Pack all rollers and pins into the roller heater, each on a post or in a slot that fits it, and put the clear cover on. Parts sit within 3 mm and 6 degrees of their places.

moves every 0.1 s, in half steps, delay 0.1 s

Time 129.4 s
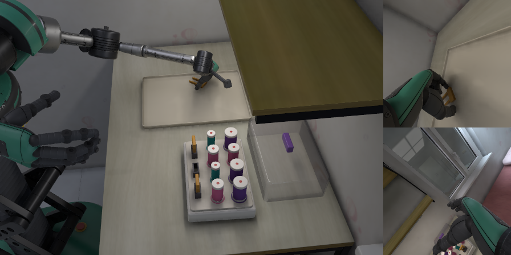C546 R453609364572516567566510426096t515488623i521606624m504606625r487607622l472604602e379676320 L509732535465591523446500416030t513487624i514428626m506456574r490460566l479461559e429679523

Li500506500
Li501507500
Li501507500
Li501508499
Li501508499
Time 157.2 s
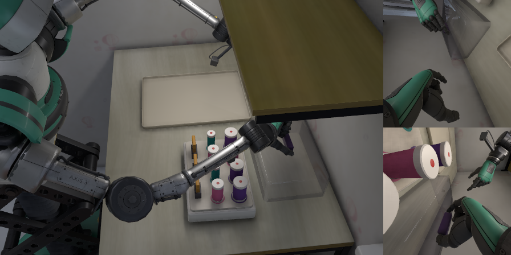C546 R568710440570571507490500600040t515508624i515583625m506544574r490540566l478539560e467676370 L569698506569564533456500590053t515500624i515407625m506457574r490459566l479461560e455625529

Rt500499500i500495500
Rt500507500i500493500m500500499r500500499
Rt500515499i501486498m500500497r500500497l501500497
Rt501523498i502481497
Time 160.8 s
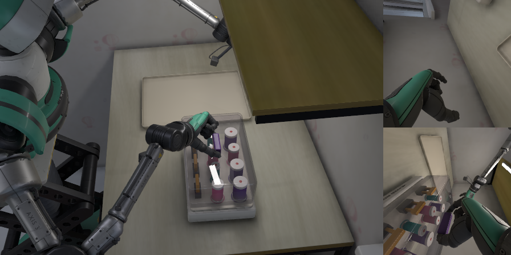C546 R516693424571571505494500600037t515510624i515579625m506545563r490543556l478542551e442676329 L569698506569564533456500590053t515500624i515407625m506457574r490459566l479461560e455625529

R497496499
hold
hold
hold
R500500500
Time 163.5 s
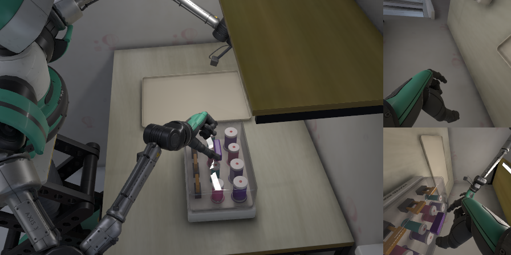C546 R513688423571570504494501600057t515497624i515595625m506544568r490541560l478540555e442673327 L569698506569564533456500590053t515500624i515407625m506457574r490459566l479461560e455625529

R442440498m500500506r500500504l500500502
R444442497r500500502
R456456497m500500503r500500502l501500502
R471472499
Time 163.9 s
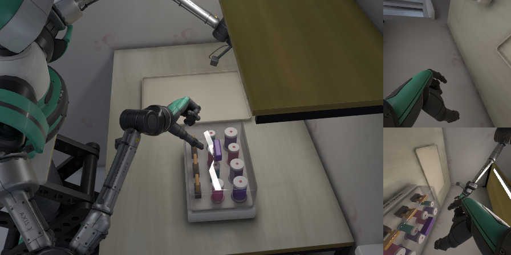C546 R502677423571570503494501600058t515497624i515596625m506544573r490541564l478540557e441669324 L569698506569564533456500590053t515500624i515407625m506457574r490459566l479461560e455625529

R487486498r500500502l501500502
hold
Rr500499501
Rl500499501
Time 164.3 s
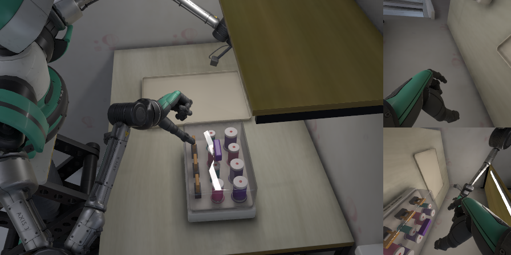C546 R500674423571570503494501600058t515497624i515596625m506544574r490541566l479540559e441668324 L569698506569564533456500590053t515500624i515407625m506457574r490459566l479461560e455625529

hold
hold
hold
hold
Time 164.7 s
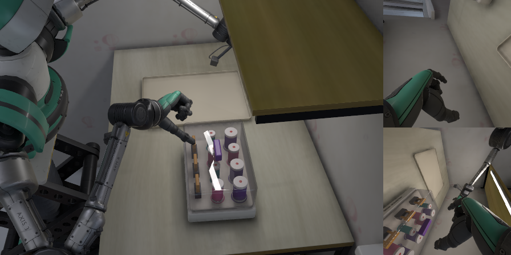C546 R500675423571570503494501600058t515497624i515596625m506544574r490540566l478539560e441668324 L569698506569564533456500590053t515500624i515407625m506457574r490459566l479461560e455625529

hold
hold
hold
hold
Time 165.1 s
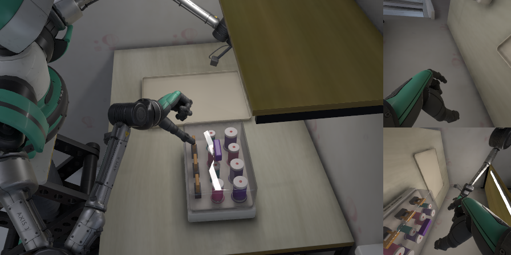C546 R500675423571570503494501600058t515497624i515596625m506544574r490540566l478539560e441668324 L569698506569564533456500590053t515500624i515407625m506457574r490459566l479461560e455625529

done
